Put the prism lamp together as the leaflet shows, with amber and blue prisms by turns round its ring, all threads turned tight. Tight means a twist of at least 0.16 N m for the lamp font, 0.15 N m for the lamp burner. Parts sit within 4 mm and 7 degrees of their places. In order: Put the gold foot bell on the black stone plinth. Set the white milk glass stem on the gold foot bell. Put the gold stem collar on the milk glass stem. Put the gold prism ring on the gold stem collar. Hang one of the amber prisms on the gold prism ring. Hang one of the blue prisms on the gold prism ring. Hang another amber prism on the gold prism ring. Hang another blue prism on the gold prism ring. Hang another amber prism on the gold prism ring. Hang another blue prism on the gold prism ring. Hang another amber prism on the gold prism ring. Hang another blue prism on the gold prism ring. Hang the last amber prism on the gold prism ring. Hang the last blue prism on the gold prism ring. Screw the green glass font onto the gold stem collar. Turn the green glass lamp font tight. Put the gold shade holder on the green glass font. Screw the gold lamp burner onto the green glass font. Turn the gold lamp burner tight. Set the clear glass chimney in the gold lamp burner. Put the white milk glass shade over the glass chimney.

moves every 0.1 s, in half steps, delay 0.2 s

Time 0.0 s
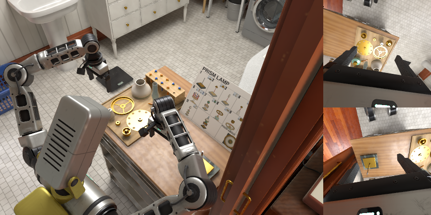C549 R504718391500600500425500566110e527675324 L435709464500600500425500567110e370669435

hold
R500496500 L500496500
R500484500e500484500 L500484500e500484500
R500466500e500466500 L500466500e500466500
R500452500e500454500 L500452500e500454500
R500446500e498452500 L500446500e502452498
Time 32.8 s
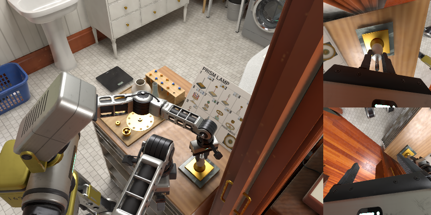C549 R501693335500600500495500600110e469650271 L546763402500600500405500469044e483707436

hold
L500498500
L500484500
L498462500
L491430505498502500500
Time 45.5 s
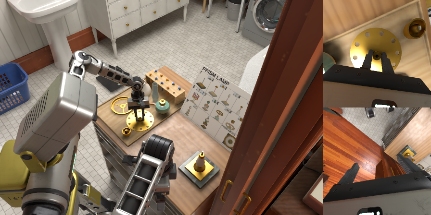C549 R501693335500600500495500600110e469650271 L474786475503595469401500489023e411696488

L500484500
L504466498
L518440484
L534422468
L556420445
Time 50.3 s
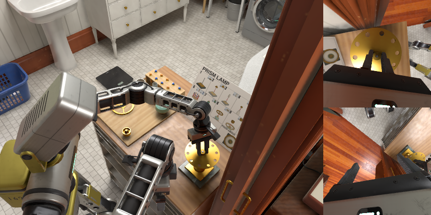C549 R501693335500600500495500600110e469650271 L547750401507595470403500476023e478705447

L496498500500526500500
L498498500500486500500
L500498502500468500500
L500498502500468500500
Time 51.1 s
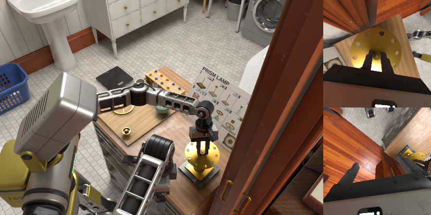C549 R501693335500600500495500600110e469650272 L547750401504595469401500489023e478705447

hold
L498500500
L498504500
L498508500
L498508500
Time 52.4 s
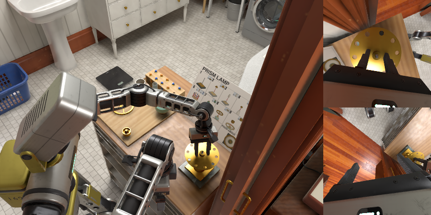C549 R501693335500600500495500600110e469650272 L546753401503595469401500489039e478706446

L487454528502500500500
L473450558506500499500
L458466592508500501500
L447488611508500501508
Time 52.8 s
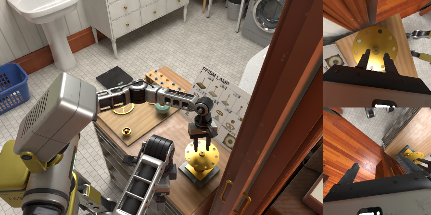C549 R501693335500600500495500600110e469650271 L544744407504596471401500489039e476703451

L444502619508500501500
L442506622510500503500
L442508620510500503500
L444510619510500503500
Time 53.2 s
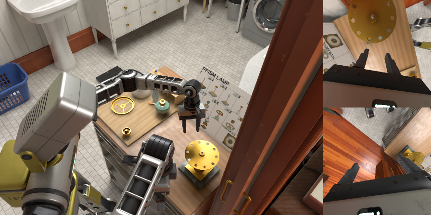C549 R501693335500600500495500600110e469650271 L532743431503597477401501489047e464702467

L444510621508500503500
L444510619508500503500
L442512620510500501500
L442514620510502501500
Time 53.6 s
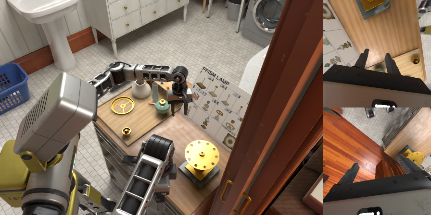C549 R501693335500600500495500600110e469650271 L521745457502599484401500488047e449701478

L444514621510500503500
L444514621510500503500
L444512619510500501500
L444512619510500501500
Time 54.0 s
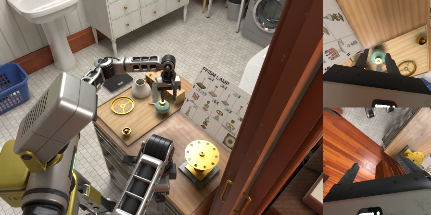C549 R501693335500600500495500600110e469650271 L507748486501600492401500489047e436700484

L447512613510500501500
L452512602510500501500
L463508577
L477506547504500502500
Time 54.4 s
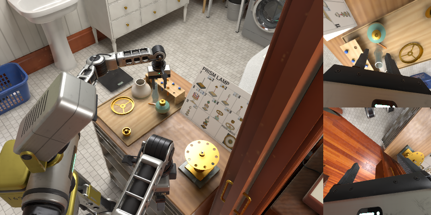C549 R501693335500600500495500600110e469650271 L496751509501600498401500489047e428699486

L490502521
L497500506
hold
hold
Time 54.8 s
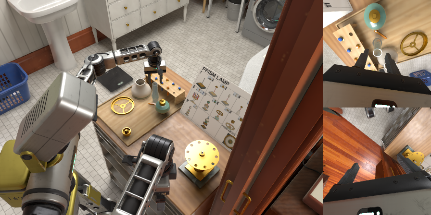C549 R501693335500600500495500600110e469650271 L494751513500600500401500489047e427699486

hold
L500510500
L500522500
L498540502
L498550502
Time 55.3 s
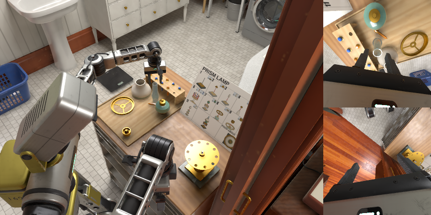C549 R501693335500600500495500600110e469650272 L494753513500600500401500489047e427699486

L500548500
L500538498
L500522500
L500510500
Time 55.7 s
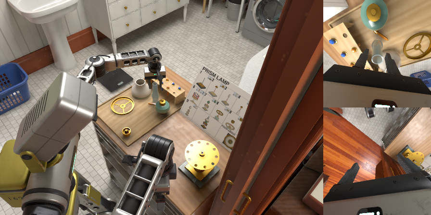C549 R501693335500600500495500600110e469650272 L494763513500600500401500489047e428701486

hold
hold
hold
L500500500500500500473
hold
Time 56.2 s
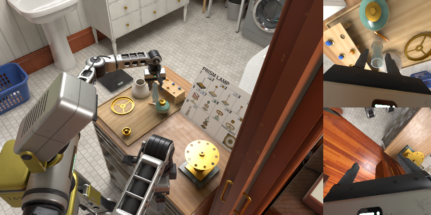C549 R501693335500600500495500600110e469650272 L494764513500600500401500489047e428701486

hold
hold
L500494500
L500482500
L492468487500500500490
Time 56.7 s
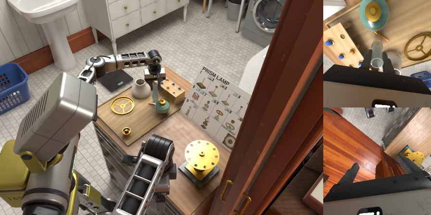C549 R501693335500600500495500600110e469650272 L494764513500600500401500489028e428701486

L479460460
L466464434
L455480413
L448498403
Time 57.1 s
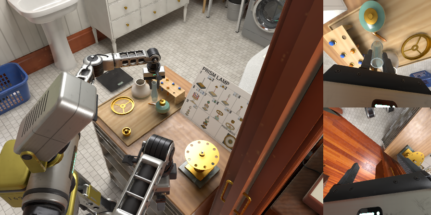C549 R501693335500600500495500600110e469650272 L491758508500600500401500489028e420698488

L446510400
L450516403
L455518411e462488499
L463516430e474496499
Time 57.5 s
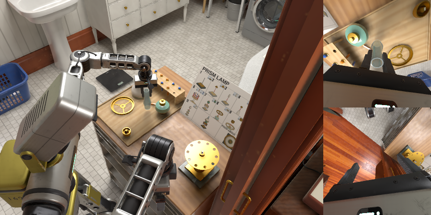C549 R501693335500600500495500600110e469650272 L481758488500600501401500489028e408693488

L476510452
L487506473
hold
hold
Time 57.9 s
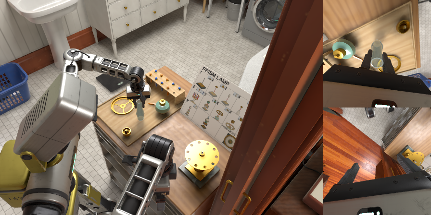C549 R501693335500600500495500600110e469650272 L474760475500600500401500489028e404692487

hold
hold
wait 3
L500508500
L500516500
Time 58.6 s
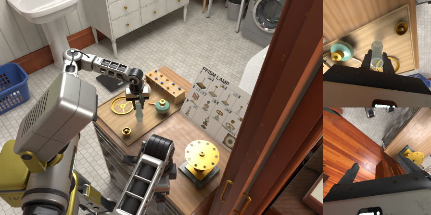C549 R501693335500600500495500600110e469650272 L473761475500600500401500489028e404692487

L500518500
L500514500
L500510500
L500506502500500500516
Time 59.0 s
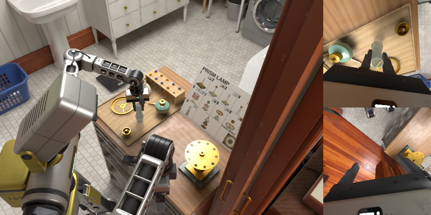C549 R501693335500600500495500600110e469650272 L473764475500600500401500489028e404692488

hold
hold
hold
L502498498
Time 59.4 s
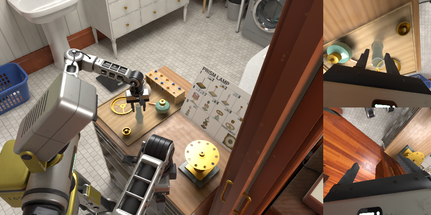C549 R501693335500600500495500600110e469650272 L473765475500600500401500489044e405692488

L502484498
L500466500
L500436504500496500500
L505420509500490500500
L515438524500472500500
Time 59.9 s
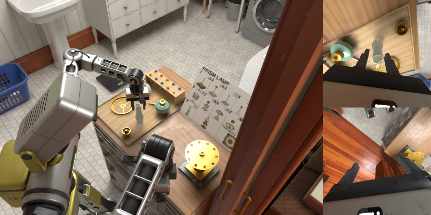C549 R501693335500600500495500600110e469650272 L474755475500600500401500487044e403692487

L523474538498456500500
L527500545498448498500
L527514545500446498480
L527524545500448498500
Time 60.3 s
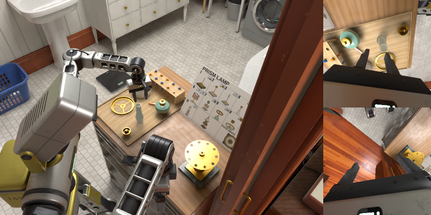C549 R501693335500600500495500600110e469650272 L478750482501600499408500462044e405692488

L527530545498448498500
L528538547498448498500
L528546547500446498500
L527558545500446498500
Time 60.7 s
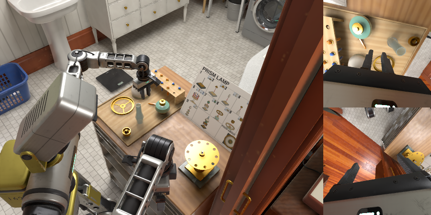C549 R501693335500600500495500600110e469650272 L484756491502600498429500429024e411694488

L527570545500448498500
L525582541500454500500
L522586536500460500500
L515570524500472498500
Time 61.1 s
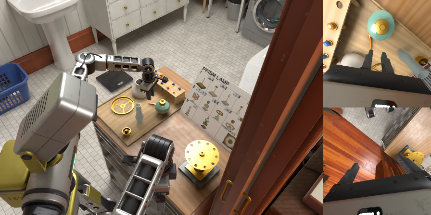C549 R501693335500600500495500600110e469650271 L490770501503600498461499408024e419699488

L508546513500484498500
L503520506
hold
L500500500
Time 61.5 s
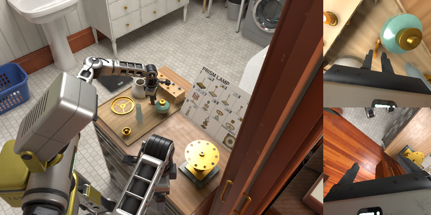C549 R501693335500600500495500600110e469650271 L492781504504600498474499403024e424703487

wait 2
L500510500
L498520500
L498528500500500502500e508502497
L500528500e512502497
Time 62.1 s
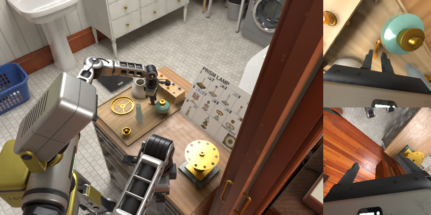C549 R501693335500600500495500600110e469650272 L492782504504600498474499403024e424703487

L502520500
hold
hold
L500500500500500500483
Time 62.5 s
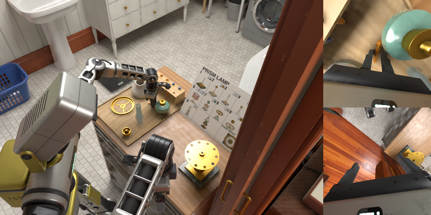C549 R501693335500600500495500600110e469650271 L492787504503600498474499403024e426704486

hold
hold
hold
L498500502
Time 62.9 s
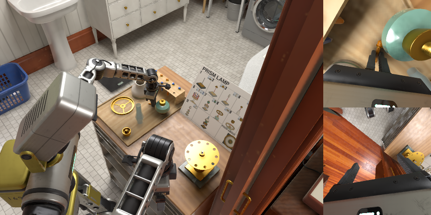C549 R501693335500600500495500600110e469650271 L492787504503600498474499403010e426704486

L490500503
L481498506
L469498508500506500500
L463498508500512500500
L467500508500514500500
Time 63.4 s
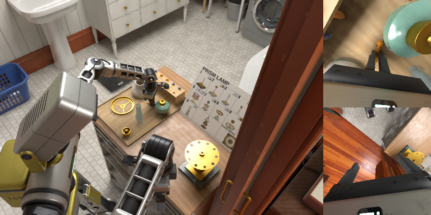C549 R501693335500600500495500600110e469650271 L488787505503600498472499404010e423703487

L477500507500516500500
L484500504500516500500
L488500503500516500500
L490500501500516500500
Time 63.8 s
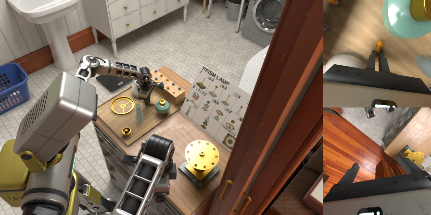C549 R501693335500600500495500600110e469650271 L482787507503600498461499408010e419701488

L490500501500516500500
L492500503500512500500
L494500503500508500500
L498500500500504500500
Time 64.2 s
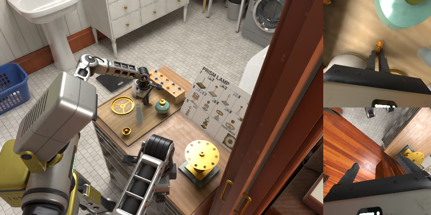C549 R501693335500600500495500600110e469650271 L480787507503600498452499412010e417700488

hold
hold
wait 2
L500500500500500500514
hold
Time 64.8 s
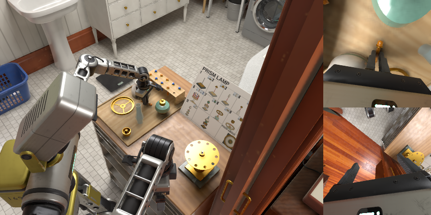C549 R501693335500600500495500600110e469650271 L480787507503600498450499413010e417700488

hold
hold
L500496500
L500486500
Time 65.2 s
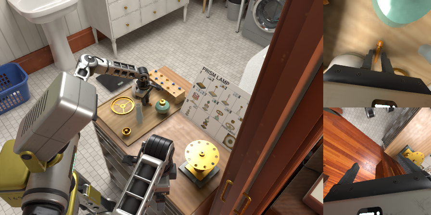C549 R501693335500600500495500600110e469650271 L480787507503600498450499413024e417700488

L502468500
L506448497502500502500
L519456490505500507500
L538488479508500515500
